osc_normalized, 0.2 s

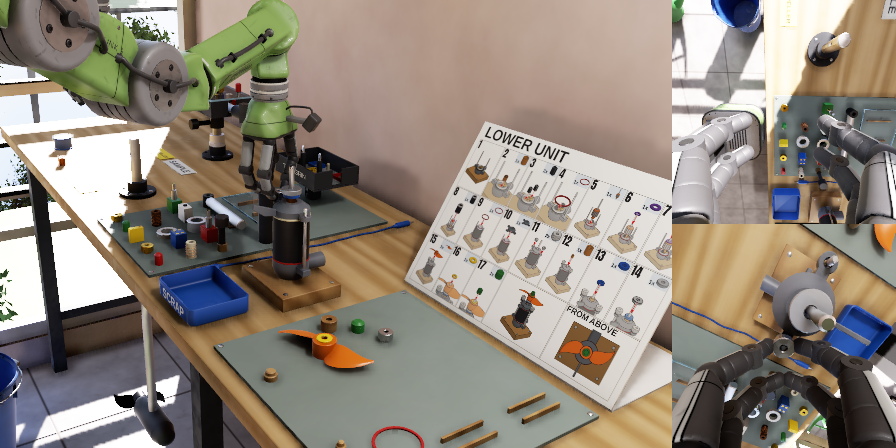R 560 90 152, 0 0 -100, -87 -50 0, 15, tips 19 -15 147, 18 16 146, -18 5 143, -18 -6 143. L 405 468 245, 0 0 -100, 100 0 0, 63, tips 18 40 147, 18 -39 147, -18 -39 147, -18 39 147. Base. Camera 20 -906 555, 52 77 -38, 84 -55 4

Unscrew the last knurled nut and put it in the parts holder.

[0.004, 0.000, 0.010, -0.001, 0.001, -0.036, 0.74, 0.001, -0.010, 0.002, 0.000, 0.013, 0.001, 0.000, 0.014, 0.001, 0.000, -0.014, 0.001, 0.000, 0.000, 0.000, 0.000, 0.000, 0.000, -0.02, 0.000, 0.000, 0.000, 0.000, 0.000, 0.000, 0.000, 0.000, 0.000, 0.000, 0.000, 0.000, 0.000, 0.000, 0.000]
